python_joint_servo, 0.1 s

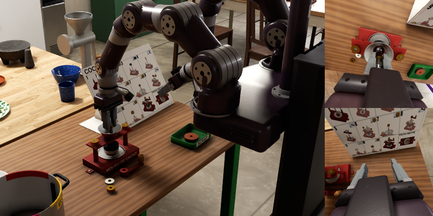R joints -3 31 56 90 0 -44 0, 508 -168 1047, 71 3 -70, 4 -100 0, 70. L joints -7 54 31 62 -1 33 7, 529 135 1011, 1 0 -100, 0 -100 0, 20. Torso joints 943. Base. Camera -499 1088 1786, 57 -69 -45, -77 -64 0
right.servo_j([-0.050, 0.550, 0.982, 1.574, 0.007, -0.761, 0.006])
right.gripper.move(0.070)
left.servo_j([-0.117, 0.939, 0.534, 1.077, -0.009, 0.584, 0.121])
left.gripper.move(0.020)
torso.move(0.943)
base.move(0.000, 0.000, 0.000)

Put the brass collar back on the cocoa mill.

left.servo_j([-0.117, 0.941, 0.534, 1.077, -0.008, 0.583, 0.120])
left.gripper.move(0.035)
